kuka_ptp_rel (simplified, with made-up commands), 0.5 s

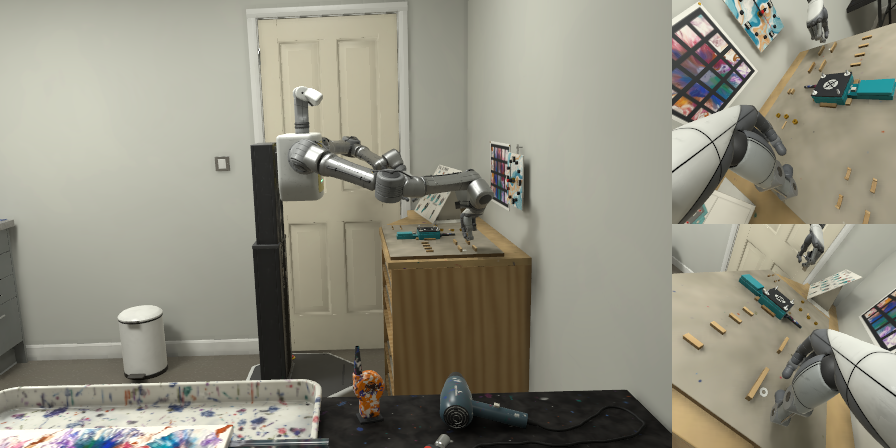R joints 59 44 -48 62 108 -81 -76, 715 -260 943, -1 5 -100, -10 99 5, 9, tips 17 33 122, 18 69 123, 7 47 80, -11 43 71. L joints 49 82 -64 136 51 -49 45, 537 252 1024, 0 0 -100, -83 56 0, 6, tips 17 -35 122, 18 -67 124, 6 -47 80, -11 -43 71. Torso joints 795. Base. Camera 313 -2492 1437, -5 98 -18, 100 4 -4

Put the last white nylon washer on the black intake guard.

R: PTP_REL {A1 -1.01, A2 -0.49, A3 0.01, A4 -0.30, A5 -0.53, A6 0.66, A7 -0.77}
R: GRIP(9.2)
L: GRIP(5.5)
